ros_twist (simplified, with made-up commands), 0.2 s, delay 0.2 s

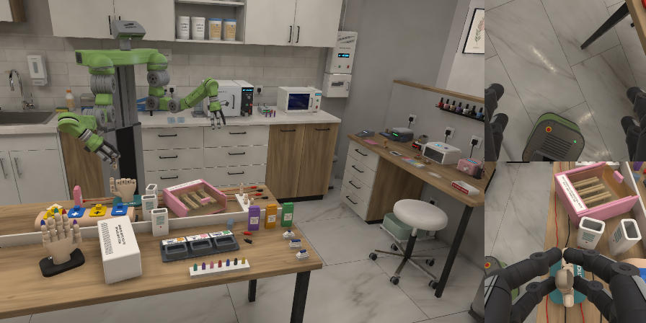R 527 -443 243, 41 57 -71, 82 -58 1, 0, tips 19 -10 144, 18 6 143, -18 14 146, -18 -16 146. L 538 281 263, 27 3 -96, 45 -89 10, 126, tips 18 74 147, 18 -74 147, -18 -74 147, -18 74 147. Base. Camera 1843 -1231 836, -55 75 -38, 79 61 5

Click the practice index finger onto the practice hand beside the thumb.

right_twist: {linear: {x: 0.008, y: 0.002, z: -0.004}, angular: {x: 0.00, y: 0.01, z: 0.00}}
right_gripper: {position: 0.000}
right_thumb: {thumb_x: 0.000, thumb_y: 0.000, thumb_z: 0.000}
right_index: {index_x: 0.000, index_y: 0.000, index_z: 0.000}
right_middle: {middle_x: 0.000, middle_y: 0.000, middle_z: 0.000}
right_ring: {ring_x: 0.000, ring_y: 0.000, ring_z: 0.000}
left_twist: {linear: {x: 0.009, y: 0.002, z: -0.005}, angular: {x: 0.00, y: 0.00, z: 0.00}}
left_gripper: {position: 0.126}
left_thumb: {thumb_x: 0.000, thumb_y: 0.000, thumb_z: 0.000}
left_index: {index_x: 0.000, index_y: 0.000, index_z: 0.000}
left_middle: {middle_x: 0.000, middle_y: 0.000, middle_z: 0.000}
left_ring: {ring_x: 0.000, ring_y: 0.000, ring_z: 0.000}
cmd_vel: {linear: {x: 0.002, y: 0.001}, angular: {z: 0.00}}
